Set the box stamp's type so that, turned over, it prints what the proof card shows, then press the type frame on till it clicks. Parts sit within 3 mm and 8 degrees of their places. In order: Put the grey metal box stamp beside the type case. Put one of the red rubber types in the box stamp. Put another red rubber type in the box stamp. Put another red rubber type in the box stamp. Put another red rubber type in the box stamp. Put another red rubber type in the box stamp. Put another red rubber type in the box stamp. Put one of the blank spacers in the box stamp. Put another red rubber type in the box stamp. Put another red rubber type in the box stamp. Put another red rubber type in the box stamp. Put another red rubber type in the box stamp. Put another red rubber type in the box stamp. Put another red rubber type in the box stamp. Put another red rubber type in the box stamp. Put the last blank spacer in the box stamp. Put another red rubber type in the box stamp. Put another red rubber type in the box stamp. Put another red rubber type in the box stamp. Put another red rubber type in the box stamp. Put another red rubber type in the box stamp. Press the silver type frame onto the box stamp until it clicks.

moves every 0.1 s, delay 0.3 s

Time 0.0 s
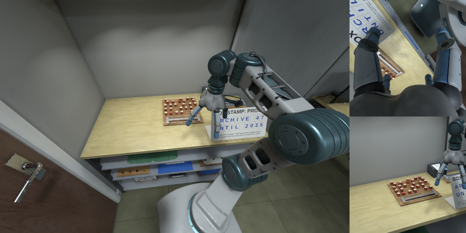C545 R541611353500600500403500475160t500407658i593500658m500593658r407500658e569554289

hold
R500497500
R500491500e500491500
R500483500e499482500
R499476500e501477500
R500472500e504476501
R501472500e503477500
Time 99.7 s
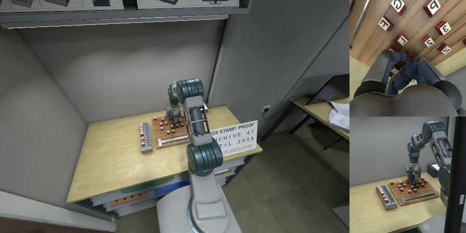C545 R501684418500600500476500597013t500484658i477500597m500517658r515500629e518578361

R500494500
R500488500
R499481499
R498477498500498500500
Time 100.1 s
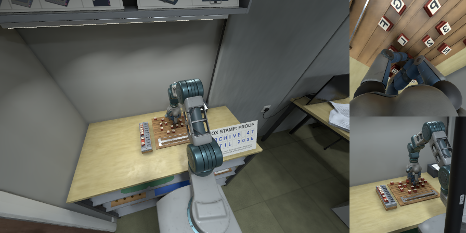C545 R501684418500600500476500597013t500485657i477500597m500517658r515500629e518578361

R492478490500493499500
R484483481500486499500
R473490469500476498500
R464496459500467497500
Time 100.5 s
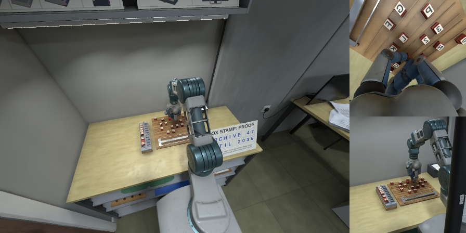C545 R501676417500600500474500597013t500485657i477500597m500518658r515500629e518574358

R457500449499461496500
R453500444498457496500
R451500442498455496500
R451500442498455496500
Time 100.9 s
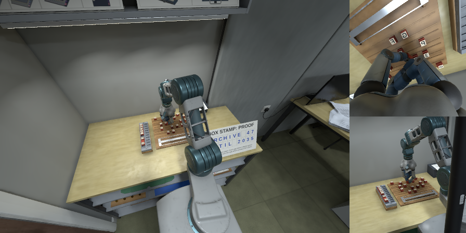C545 R489672403503600501440501580013t500485657i477500597m500518658r515500629e514568349

R452500444497456495500
R455500447496459495500
R462500455496465496500
R471500465497473497500
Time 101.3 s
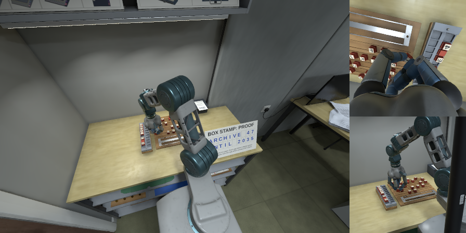C545 R468672379508600503404507526013t500485657i477500597m500518658r515500629e503563337

R482502478498483499500
R490503488499491500500
R496502495499496500500
hold
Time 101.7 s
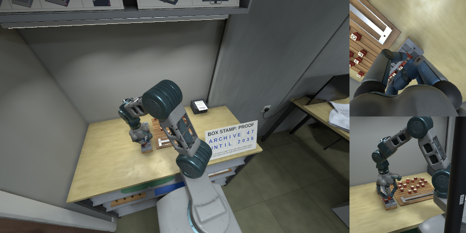C545 R454672361512599503403513479013t500485657i477500597m500518658r515500628e494563328

hold
hold
R501506501500501501500
R500511501500501502500
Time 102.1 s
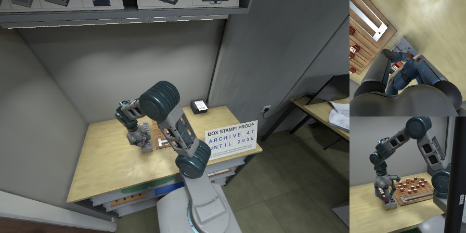C545 R452673359512599503404512474013t500485657i477500597m500518658r515500628e492563327

R499512500
R498509499499500502500
R499506499499500505500
R502504501498500507500
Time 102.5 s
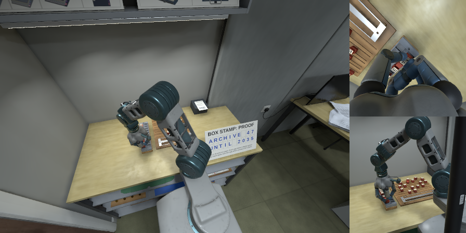C545 R452676359511599503404511475013t500485657i477500597m500518658r515500628e491564328

R502502501498500506500
hold
hold
Rt500494500m500503500
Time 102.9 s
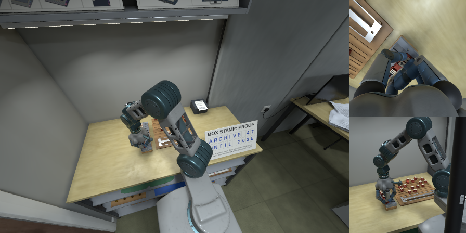C545 R452678359504600501403504474013t500485657i477500597m500517658r515500628e492564329

Rt500491500m500505500
Rt500488499m500506499
Rt500495500m500503500
Rt500502500m500499500
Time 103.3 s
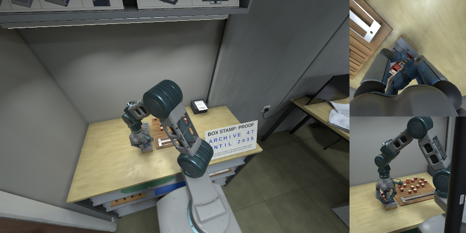C545 R452679359503600500403503474017t500482657i477500597m500518658r515500628e494564330

Rt500505501
Rt500504501
Rt500502501
hold
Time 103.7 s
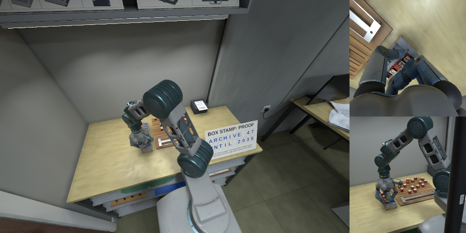C545 R452678359503600500403503474026t500477657i477500597m500522657r515500628e494564330

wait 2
R501496500
R501492500
R502490502501501500500
R504491505501503500500
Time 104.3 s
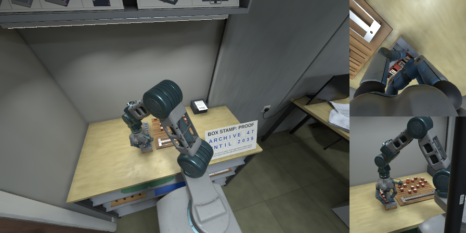C545 R452678359503600500403503474022t500480658i477500597m500520657r515500628e494564330

R512495512500509500500
R522498521500515500500
R534500533500523500500
R543500542500531501500
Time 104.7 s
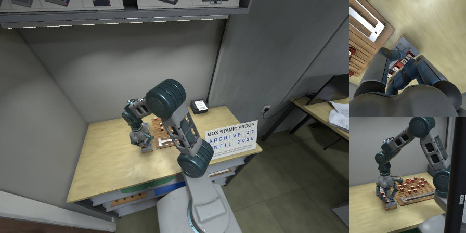C545 R453675361502600501403503478021t500480658i477500597m500520657r515500628e496562329

R549500548501536501500
R552500551501537501500
R553500552500538501500
R553500552500538501500
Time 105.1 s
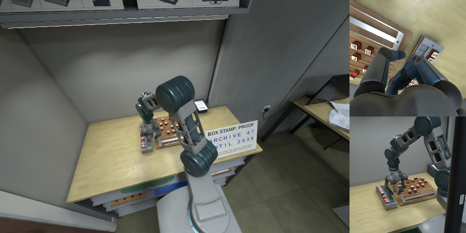C545 R468674375502600500401502515021t500480658i477500597m500520657r515500628e503562334

R553500552501538500500
R552500551501538500500
R548500547501535500500
R544501542501531500500
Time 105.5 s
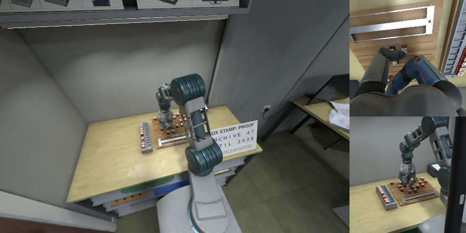C545 R490675397501600499424501565021t500480658i477500597m500520657r515500628e514565345

R533503533501524500500
R523506523501517501500
R512508512501509500500
R505508505501503500500
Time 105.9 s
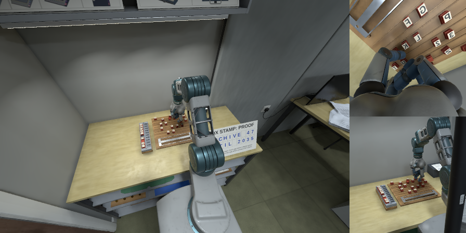C545 R510675416501600500464501593021t500480658i477500597m500520657r515500628e522571356

R501505501
R500502500500500500500
hold
hold
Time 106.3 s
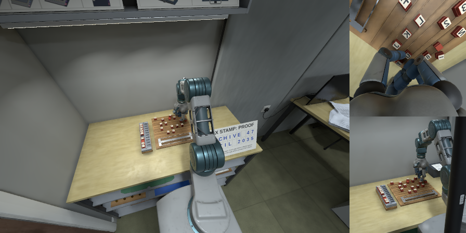C545 R514678421500600500475500597021t500480658i477500597m500520657r515500628e525575360

R500500500
R500503500
R501510500
R500513500
